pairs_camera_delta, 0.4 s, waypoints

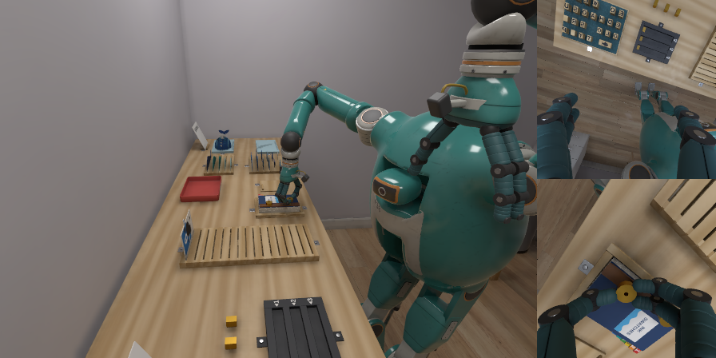R 80 84 1127, 1 92 40, -67 30 -68, 17, tips 0 -19 129, 12 15 130, -12 14 131. L 266 8 419, 0 92 40, -34 -38 86, 126, tips 0 75 145, 12 -74 147, -12 -74 147. Base. Camera 580, 0 -92 -40

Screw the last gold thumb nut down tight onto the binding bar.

R: position x=+2 y=+7 z=+2 rotation rx=+0.0 ry=+0.0 rz=-0.1 grip=-15 thumb thumb_x=+0 thumb_y=+3 thumb_z=-1 index index_x=+0 index_y=-3 index_z=-2 middle middle_x=+0 middle_y=-4 middle_z=-2 | L: position x=+0 y=+0 z=+0 | base forward=+0 left=+0 turn_left=+0.0
